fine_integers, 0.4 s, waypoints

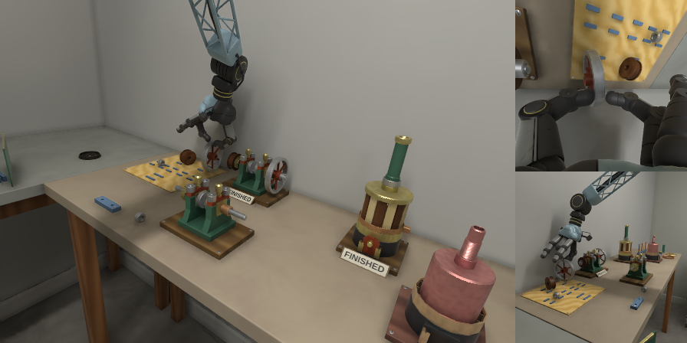R 904 51 969, 18 30 -94, 0 95 30, 16, tips 0 -22 157, 30 113 166, 0 17 159, -30 112 166. Base. Camera 68 -464 1253, 87 35 -36, 40 -91 9
90429,5099,96852,417,29230,4532,1605,0,-2247,15722,3034,11344,16600,0,1688,15895,-3034,11200,16643,0,0,0

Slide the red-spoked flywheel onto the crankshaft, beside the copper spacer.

90443,5133,99639,418,29215,4532,3079,0,-2862,15799,3034,12396,15744,0,2416,16003,-3034,12390,15768,13,-4,4
